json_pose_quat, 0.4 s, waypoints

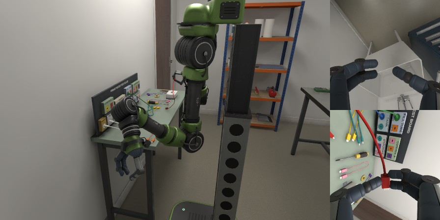R 351 -641 1116, 93 -8 -37, 38 25 89, 10, tips 0 -13 127, 12 14 130, -12 14 130. L 253 520 1052, 9 28 -96, -85 52 7, 27, tips 0 22 129, 12 -21 131, -12 -21 130. Base. Camera -25 1064 1544, 24 -90 -37, -97 -26 0
{"right": {"position": [0.351, -0.641, 1.116], "rotation": [0.463, 0.523, 0.641, 0.318], "gripper": 0.010, "thumb": [0.000, -0.013, 0.127], "index": [0.012, 0.014, 0.130], "middle": [-0.012, 0.014, 0.130]}, "left": {"position": [0.253, 0.520, 1.052], "rotation": [0.109, -0.480, 0.864, 0.102], "gripper": 0.027, "thumb": [0.000, 0.022, 0.129], "index": [0.012, -0.021, 0.131], "middle": [-0.012, -0.021, 0.130]}, "base": [0.000, 0.000, 0.000]}

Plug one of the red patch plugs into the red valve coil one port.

{"right": {"position": [0.351, -0.643, 1.138], "rotation": [0.395, 0.282, 0.832, 0.268], "gripper": 0.000, "thumb": [0.000, -0.005, 0.123], "index": [0.012, 0.005, 0.126], "middle": [-0.012, 0.006, 0.126]}, "left": {"rotation": [0.109, -0.480, 0.864, 0.101], "thumb": [0.000, 0.023, 0.130], "index": [0.012, -0.022, 0.131], "middle": [-0.012, -0.022, 0.131]}}
